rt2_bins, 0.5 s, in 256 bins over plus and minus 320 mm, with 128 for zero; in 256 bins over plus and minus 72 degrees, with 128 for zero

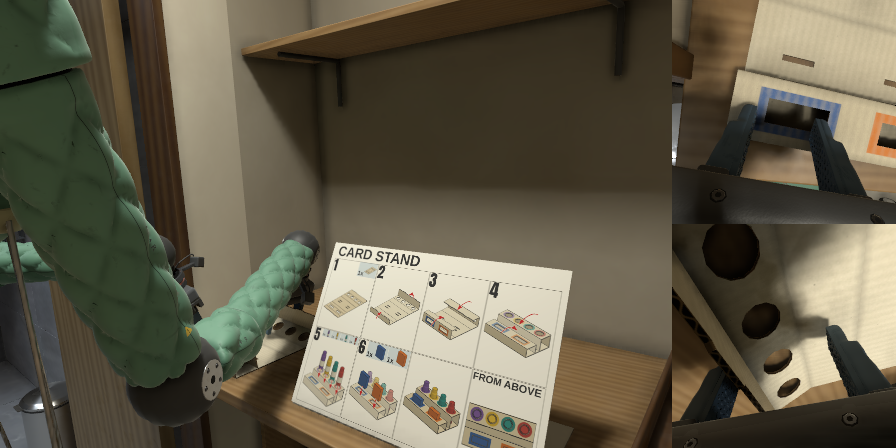R 710 107 25, -4 36 -93, -99 12 8, 68. L 535 188 53, 38 -4 -92, -11 -99 0, 45. Base. Camera -34 -711 464, 75 63 -18, 63 -77 -6

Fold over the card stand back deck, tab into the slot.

0 122 129 136 128 127 128 97 128 128 128 128 128 128 150 128 128 128
